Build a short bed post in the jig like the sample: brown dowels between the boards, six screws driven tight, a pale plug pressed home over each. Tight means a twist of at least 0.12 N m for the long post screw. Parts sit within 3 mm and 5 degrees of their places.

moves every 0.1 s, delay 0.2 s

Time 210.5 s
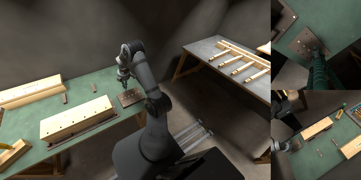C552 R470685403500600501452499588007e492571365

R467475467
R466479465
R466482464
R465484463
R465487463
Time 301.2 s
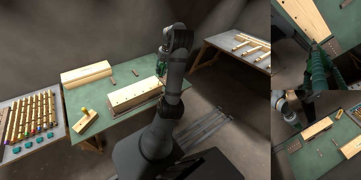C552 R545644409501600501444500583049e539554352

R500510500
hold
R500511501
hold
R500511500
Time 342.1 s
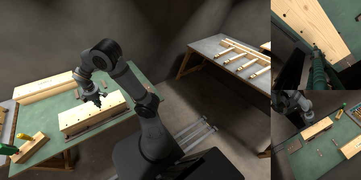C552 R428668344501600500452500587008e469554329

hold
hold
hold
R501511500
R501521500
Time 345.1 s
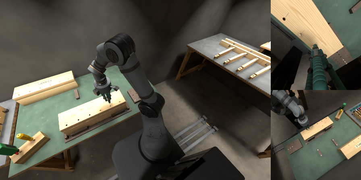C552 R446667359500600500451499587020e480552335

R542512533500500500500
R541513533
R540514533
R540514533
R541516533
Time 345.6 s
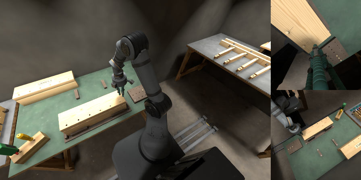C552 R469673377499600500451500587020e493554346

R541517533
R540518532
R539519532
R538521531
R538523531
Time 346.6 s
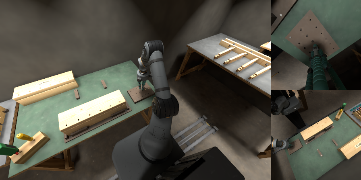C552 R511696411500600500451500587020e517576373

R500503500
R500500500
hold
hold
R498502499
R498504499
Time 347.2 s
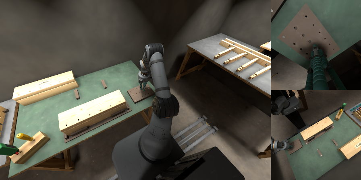C552 R512701412500600500451500587020e519581376

R499508499
R500510500
R500508501
R500504500
R500501500
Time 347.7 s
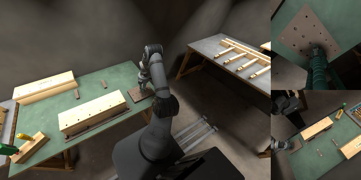C552 R512704412500600500451500587020e518583377

hold
R500500500500500500480
hold
hold
hold
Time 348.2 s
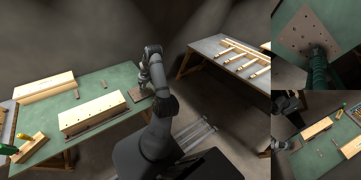C552 R512705412500600500451500587019e518584378

hold
hold
hold
hold
hold
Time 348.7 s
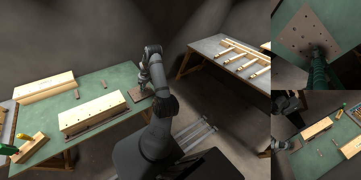C552 R512705412500600500451500587008e518584378

hold
R500489500
R499478500
R495469496
R488465491
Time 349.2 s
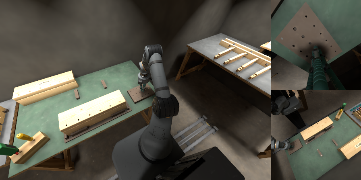C552 R512703412500600500451499587008e518582377

R479465484e490473479
R470467477e485474476
R466472473e482477476
R462476471
R461480471
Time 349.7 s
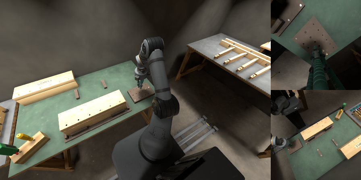C552 R503685406500600501451499587008e514568367

R460483470
R460485469
R459486469
R459488469
R459489469
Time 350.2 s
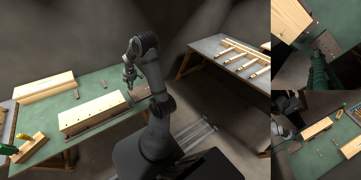C552 R482674389500600501451499587008e503557353

R459490469
R459491469
R459493469
R458493469500500500500
R458494469
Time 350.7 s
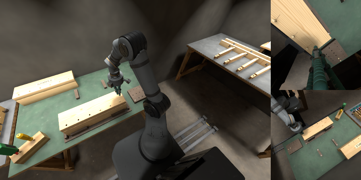C552 R459667372500600500451499587008e490553342

R459495469
R458496468
R458497468
R458498469
R458499469
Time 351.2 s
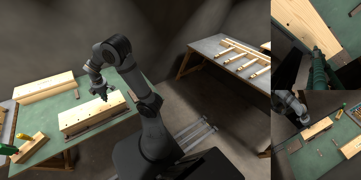C552 R436664354500600501451500587008e476553333

R459502469
R461506470
R472511478
R484513489
R494508496
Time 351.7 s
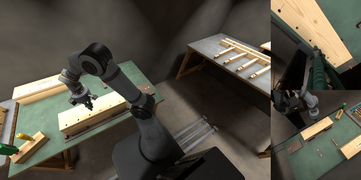C552 R414665337500600500451500587008e459556324

R499502499
hold
hold
R500511501
R501521501
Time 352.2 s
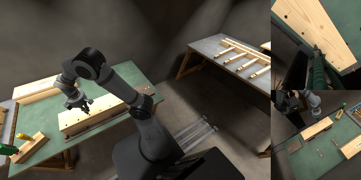C552 R409668334499600500451500587008e455559323

R501520500
R500513499
R501510500
R501512500
R500514500
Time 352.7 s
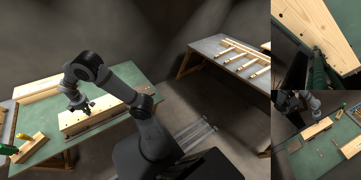C552 R409676334500600500451500587008e452562323

R500514501
R500513501
hold
hold
R500505501
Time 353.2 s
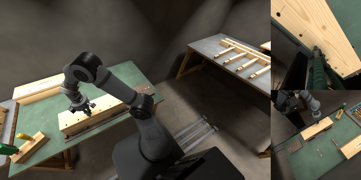C552 R409679334499600500451499587008e450564325

R500500500500500499512
R500499500
hold
hold
hold
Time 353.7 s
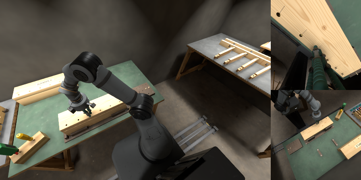C552 R410679334500600500451500587013e451563324

hold
R500491500
R502482502
R511481509
R523485517
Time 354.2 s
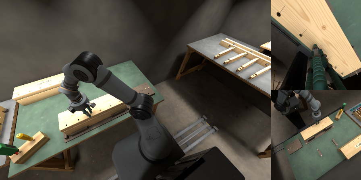C552 R410677334500600500451500587020e451563323

R534490525
R540494529e533492517
R541496531
R541497531
R541500530
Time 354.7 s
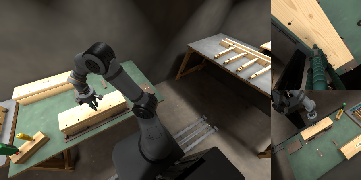C552 R423670344499600501451499587020e465557329

R541501531
R542501531
R543502531
R541503531
R541504531
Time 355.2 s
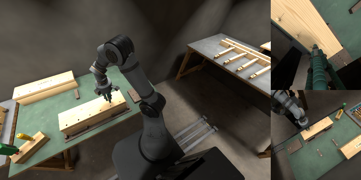C552 R446670361499600500451499587020e481554338

R541504530
R541505530500500500500
R541506531
R541507531
R541508531
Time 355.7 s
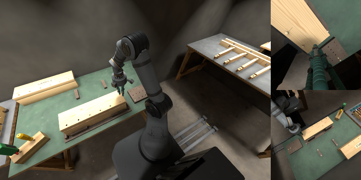C552 R469672378499600500451499587020e495555347

R541509530
R540510530
R540512530
R540514530
R539516529
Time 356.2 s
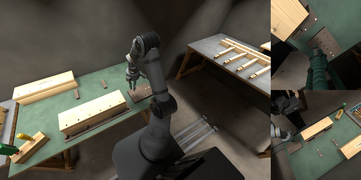C552 R491676395499600500451500587020e508560358

R538520528
R536524527
R531529524
R525534520
R515531512
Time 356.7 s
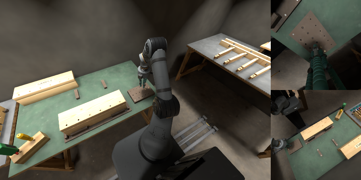C552 R513687411499600500451500587020e520571370

R505524505
R500513501
hold
R499500499500500500500
hold
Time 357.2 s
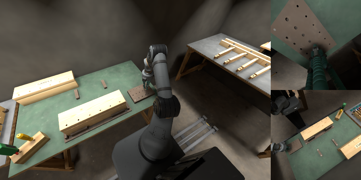C552 R520701417500600500451500587020e524583378

hold
R499502500
R498504500
R499507500
R500509500
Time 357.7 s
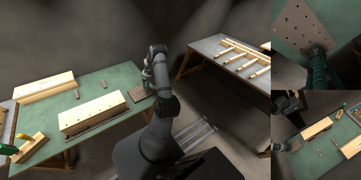C552 R520701416500600500451500587020e524583378

R500507500
R500503500
hold
R500500500500500500480
hold
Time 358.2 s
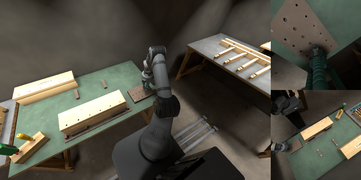C552 R520704416500600500451500587020e524586379

hold
hold
hold
hold
hold
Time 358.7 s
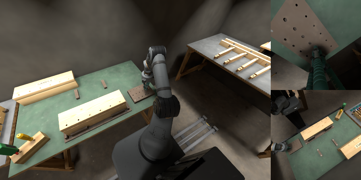C552 R520704416500600500451500587009e524586379

hold
hold
hold
R500490500
R499478500
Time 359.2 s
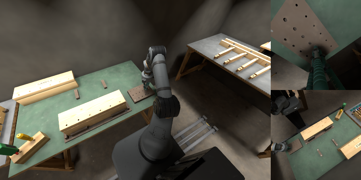C552 R520704416500600500451500587008e524586379

R494469495
R486466489
R476466482
R467469477
R462474473
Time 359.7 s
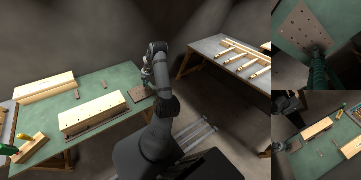C552 R517692414499600501452499587008e522576374

R460478471e479480477
R458482470
R458484470
R458486470
R457488470
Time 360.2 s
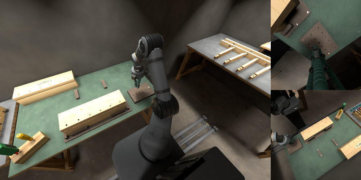C552 R496678400500600501451499587008e511562361

R457489469
R457490469
R457490469500500500500
R457491469
R457493470
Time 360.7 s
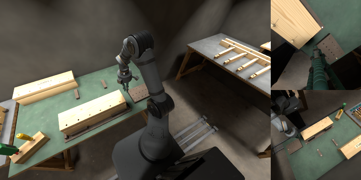C552 R473671383500600500451499587008e498555349

R456493469
R456494469
R456494469
R457495469
R456495469
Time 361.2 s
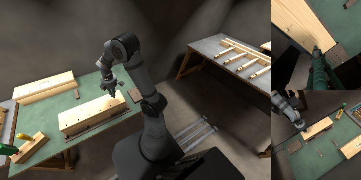C552 R449667365500600501451500587008e483553339

R456496469
R456497469
R456498469
R456498469
R456500469
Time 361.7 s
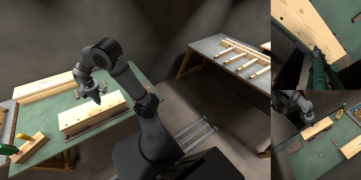C552 R425664348500600500452500587008e468555330

R456501469
R457503470
R460505471
R470510479
R482513488
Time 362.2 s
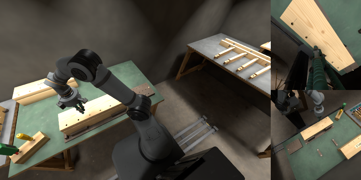C552 R401664331500600500451500587008e450560320

R493509496500500501500
hold
hold
hold
R501511499e499507502
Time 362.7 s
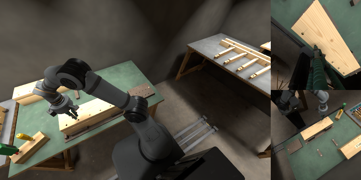C552 R392669324500600500452500587008e442565316

R501520499
R501519499
R501513500
R500510500
R501512500
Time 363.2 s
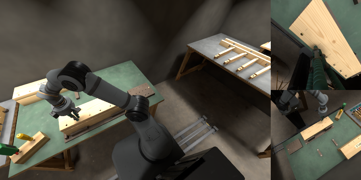C552 R392675324500600500452500587008e440569317

R501514500
R501515500
R501512500
hold
hold
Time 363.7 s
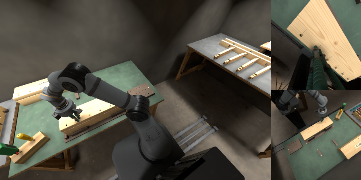C552 R391679324499600500452499587008e439570318

R500505500
R500500500500500499511
R500499500
hold
hold
